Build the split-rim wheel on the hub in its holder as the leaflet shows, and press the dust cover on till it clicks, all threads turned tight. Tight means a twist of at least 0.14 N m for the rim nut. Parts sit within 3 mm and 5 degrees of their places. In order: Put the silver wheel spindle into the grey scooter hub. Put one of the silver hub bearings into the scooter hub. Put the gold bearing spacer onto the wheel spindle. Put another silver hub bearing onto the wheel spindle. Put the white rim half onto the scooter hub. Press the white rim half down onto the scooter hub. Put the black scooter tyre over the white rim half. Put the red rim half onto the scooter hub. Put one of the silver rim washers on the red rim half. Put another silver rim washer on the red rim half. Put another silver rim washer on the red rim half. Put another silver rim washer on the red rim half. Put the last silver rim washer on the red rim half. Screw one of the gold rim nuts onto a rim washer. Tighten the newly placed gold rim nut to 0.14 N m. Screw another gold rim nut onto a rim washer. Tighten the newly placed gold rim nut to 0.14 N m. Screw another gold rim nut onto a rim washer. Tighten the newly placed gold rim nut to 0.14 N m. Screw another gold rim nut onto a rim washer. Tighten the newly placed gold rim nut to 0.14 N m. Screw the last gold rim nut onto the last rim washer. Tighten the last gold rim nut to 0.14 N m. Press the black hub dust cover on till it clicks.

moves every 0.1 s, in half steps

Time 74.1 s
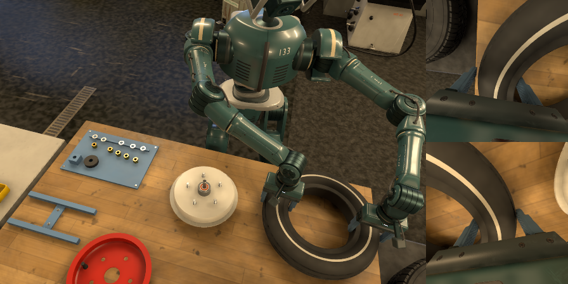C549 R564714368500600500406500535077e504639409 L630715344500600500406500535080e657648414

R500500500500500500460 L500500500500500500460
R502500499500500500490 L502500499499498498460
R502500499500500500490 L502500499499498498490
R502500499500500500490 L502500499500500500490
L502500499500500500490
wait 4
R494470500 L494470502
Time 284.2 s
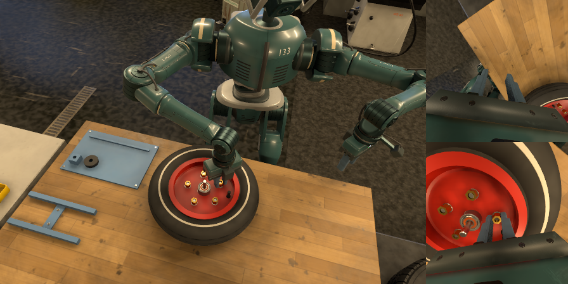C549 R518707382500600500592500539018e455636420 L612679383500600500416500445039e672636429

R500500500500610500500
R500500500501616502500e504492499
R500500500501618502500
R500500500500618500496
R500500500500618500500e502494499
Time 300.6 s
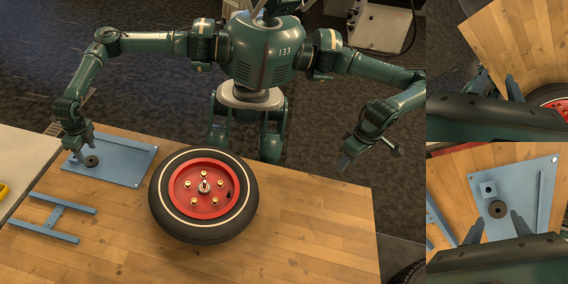C549 R401710412500600500522500598058e419643484 L612679383500600500416500445039e672636429

R501540502500508500500
R501544502
R501538502
R500534500
R500526500
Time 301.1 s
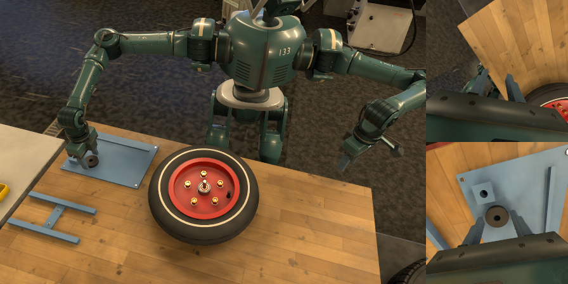C549 R401721412500600500525500597058e419644482 L612679383500600500416500445039e672636429

R500516500
hold
R500502500
R500502500500500500460
R500502500500500500460
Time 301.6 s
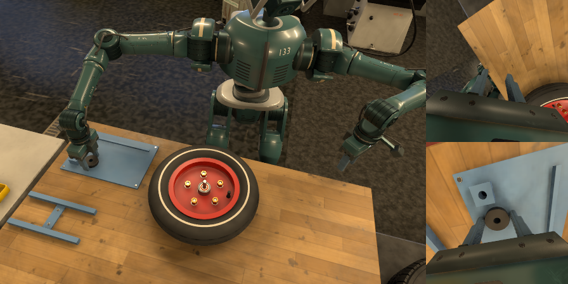C549 R401723412500600500525500597052e419644481 L612679383500600500416500445039e672636429

R500502500500500500460
R500502500500500500460
R500502500500500500490
R500502500500500500490
R500502500500500500490
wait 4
R506474498
R517446494
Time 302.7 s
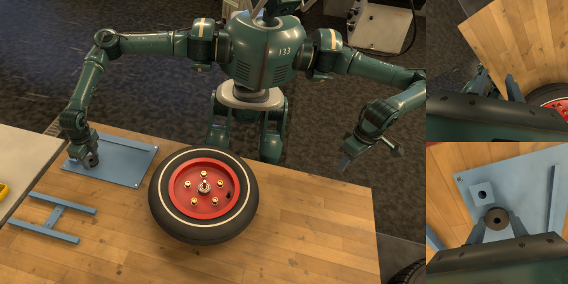C549 R401721412500600500526500597049e419644482 L612679383500600500416500445039e672636429

R538428487500496500500
R561424480500490500500
R582428473500486500500
R595436468502486499500
R602444465502486499500
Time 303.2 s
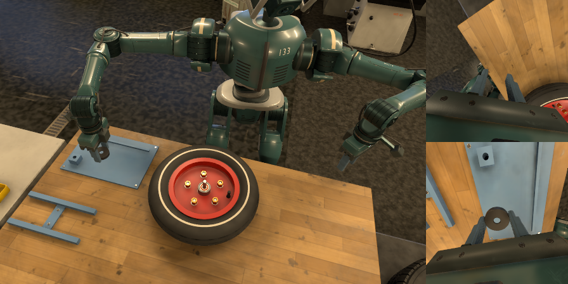C549 R419702406499600500517500599049e419642481 L612679383500600500416500445039e672636429

R606450464501484497500
R610454463499484498500e509472448
R612462462500484500500e514466438
R614470461500484500500e518468432
R614478461501484497500e524472425
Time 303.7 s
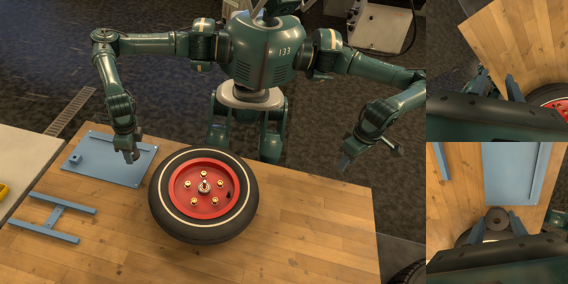C549 R449690396499600500503500600049e422635466 L612679383500600500416500445039e672636429

R616486461499484498500e531474421
R620494461500484500500e539472418
R620498461500486500500e548474415
R617498458499486498500
R617502458499484498500
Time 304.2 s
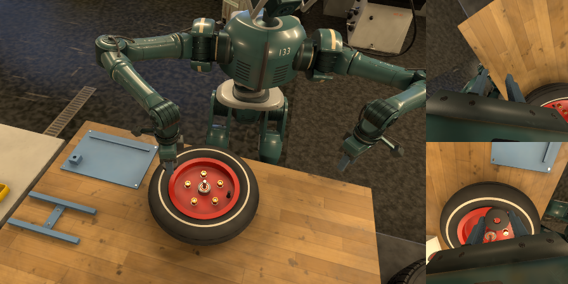C549 R477688386499600500490500599049e434628443 L612680383500600500416500445039e672636429

R610504463499484498500
R595512468500486500500
R576516475500488500500
R547520483499492498500
R523518492499494498500
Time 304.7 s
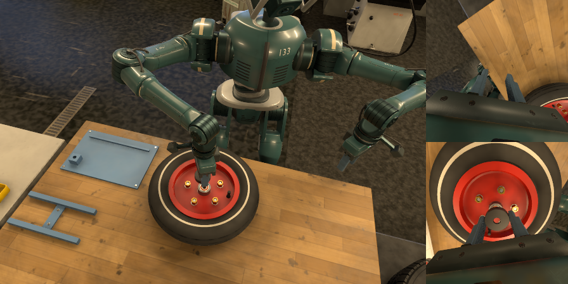C549 R503691377499600501477499597049e448628427 L613679383500600500416500445039e672636429

R508512497
hold
hold
hold
hold
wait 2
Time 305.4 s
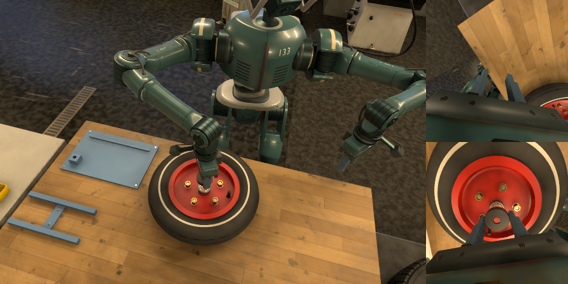C549 R505693377500600500475500597049e449628426 L612679383500600500416500445039e672636429

R500518500
R500534500
R500536500
R500524500e503502497
R500512500
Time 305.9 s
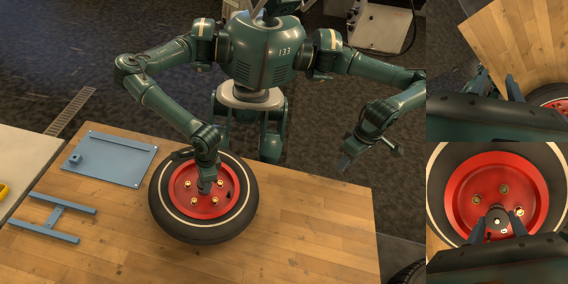C549 R505700377500600500475500597049e449631426 L612679383500600500416500445039e672636429

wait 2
R500500500
R500502500
R500516500
R500530500
R500534500
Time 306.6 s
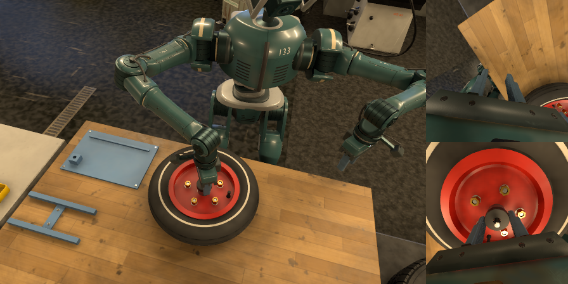C549 R505703377500600500475500597049e450632425 L612679383500600500416500445039e672636429

R500528500
R500524500
R500526500
hold
R500526500
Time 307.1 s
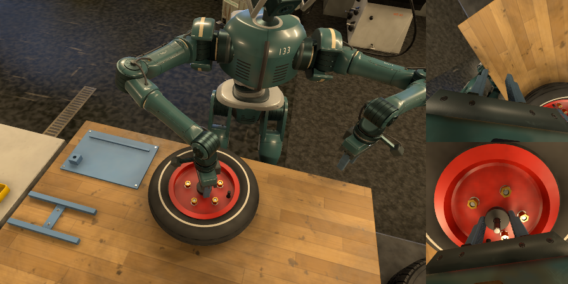C549 R505707377500600500475500597049e450634425 L612679384500600500416500445039e672636429

hold
hold
R500508500
R500494500
R502492499
R502490499500500500500
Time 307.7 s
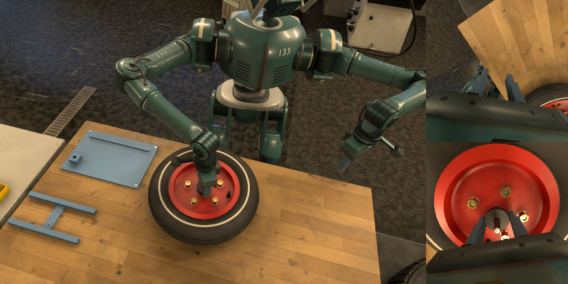C549 R505707377500600500475500597049e449634425 L612680383500600500416500445039e672636429

hold
hold
R502490499500500500517
hold
hold
hold
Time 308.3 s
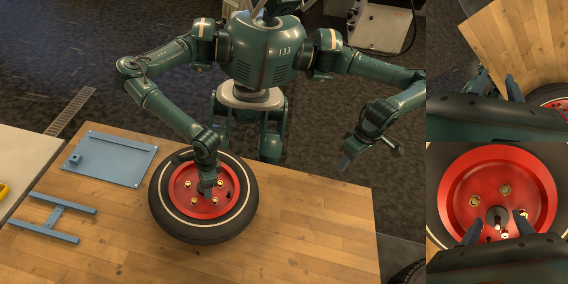C549 R505705376500600499475501597066e450633425 L612679383500600500416500445039e672636429

R498500501
R497474503
R494444506
R485424516
R473420527
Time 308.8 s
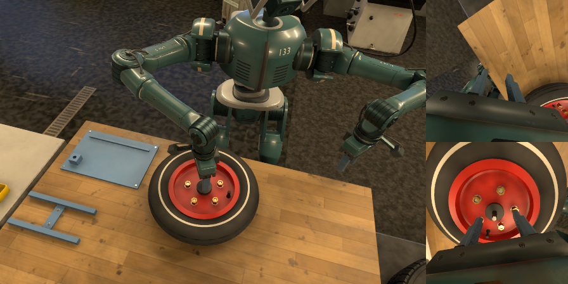C549 R503695378500600499475501597066e447629428 L612679383500600500416500445039e672636429

R459428540
R447442553
R434460566
R424474574
R426482573e444508586
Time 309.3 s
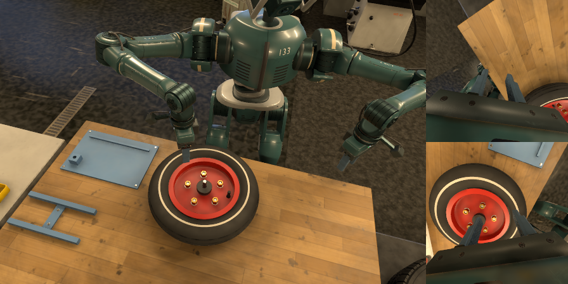C549 R488680393500600499475501597066e433626445 L612679383500600500416500445039e672636429

R434488566e454512580
R450494550e467514563
R467496533
R485498516
hold
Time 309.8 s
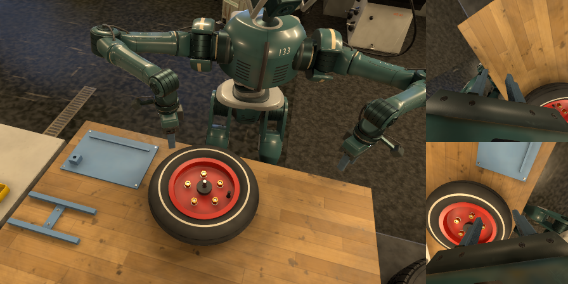C549 R476678405500600499475501597066e425628460 L612679383500600500416500445039e672636429

hold
hold
hold
R498500501
hold
R500500500
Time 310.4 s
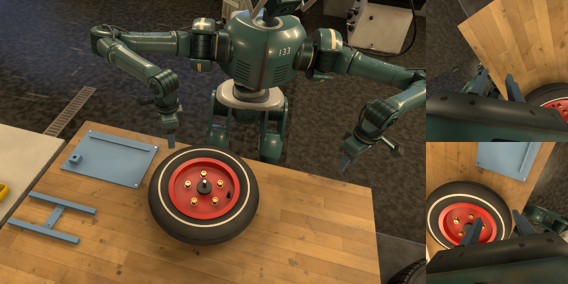C549 R476678405500600500475500597066e425628460 L612679383500600500416500445039e672636429

hold
hold
hold
hold
hold
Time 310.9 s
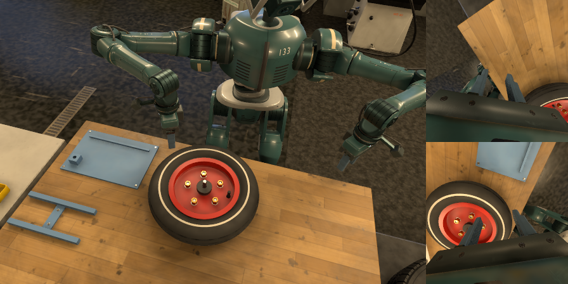C549 R476678405500600500475500597066e425628460 L612679383500600500416500445039e672636429

hold
hold
hold
hold
hold
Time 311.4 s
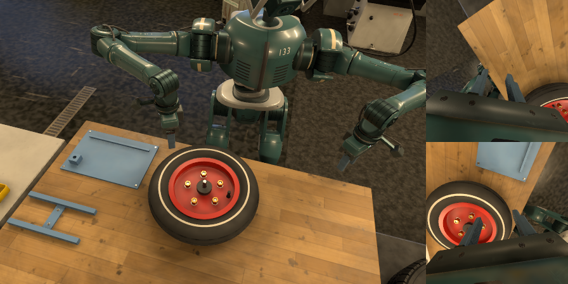C549 R476678405500600500475500597066e425628460 L612679383500600500416500445039e672636429

done
